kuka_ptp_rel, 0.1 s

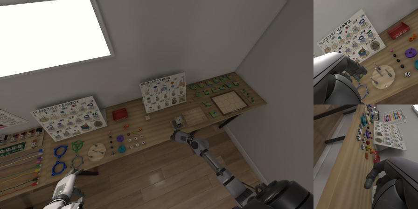R joints -21 16 98 61 -29 -103, 387 -301 74, 60 -20 -77, 45 89 12, 22, tips 15 21 109, 23 72 109, 5 44 74, -11 40 66, -27 37 60. L joints -19 19 133 11 -76 13, 369 320 271, 0 0 -100, -100 0 0, 96, tips 15 12 123, 26 -105 124, 5 -106 125, -16 -106 122, -40 -102 103. Torso joints 762. Base. Head -28 58. Camera 221 -32 961, 47 -25 -85, -47 -88 0

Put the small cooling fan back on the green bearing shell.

R: PTP_REL {A1 0.12, A2 -0.15, A3 -0.05, A4 -0.10, A5 -0.06, A6 -0.01}
L: PTP_REL {A1 0.08, A2 0.23, A3 -0.05, A4 0.11, A5 0.02, A6 0.13}
SET_base({forward 19.0, left 11.9, turn_left -3.09})
